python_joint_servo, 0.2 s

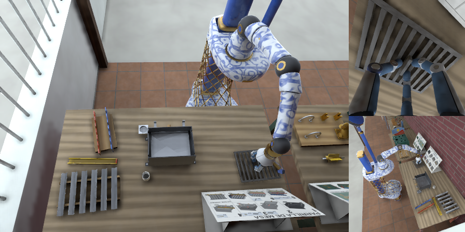R joints -15 74 -28 55 33 57 74, 674 27 23, 1 0 -100, 6 -100 0, 24, tips 0 -20 146, 17 10 147, -18 10 147. Torso joints 561. Base. Camera 981 -483 1114, -48 8 -87, 6 100 6
arm.servo_j([-0.263, 1.293, -0.496, 0.964, 0.578, 0.997, 1.293])
arm.gripper.move(0.024)
arm.move_thumb(0.000, -0.020, 0.146)
arm.move_index(0.017, 0.010, 0.147)
arm.move_middle(-0.018, 0.010, 0.147)
torso.move(0.561)
base.move(0.000, 0.000, 0.000)

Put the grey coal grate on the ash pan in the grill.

arm.servo_j([-0.263, 1.297, -0.497, 0.957, 0.576, 1.001, 1.297])
arm.gripper.move(0.025)
arm.move_middle(-0.017, 0.010, 0.146)
